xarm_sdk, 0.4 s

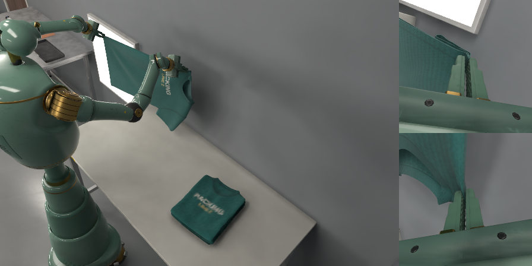R 702 -311 571, 81 -23 -54, 59 30 75, 4. L 700 318 570, 78 1 -62, 62 0 78, 5. Base. Camera -508 -1168 1496, 62 38 -68, 56 -83 5
right.set_servo_cartesian([701.6, -311.1, 570.9, 125.8, 22.4, 89.4])
right.set_gripper_position(31)
left.set_servo_cartesian([699.9, 318.2, 570.2, 128.3, -0.4, 90.2])
left.set_gripper_position(37)
base.move(0.0, 0.0, 0.0)

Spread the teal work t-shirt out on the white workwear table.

right.set_servo_cartesian([701.0, -311.8, 571.3, 125.8, 22.5, 89.2])
right.set_gripper_position(48)
left.set_servo_cartesian([699.1, 318.1, 570.9, 128.2, -0.5, 90.3])
left.set_gripper_position(49)
base.move(21.5, 18.9, -9.5)
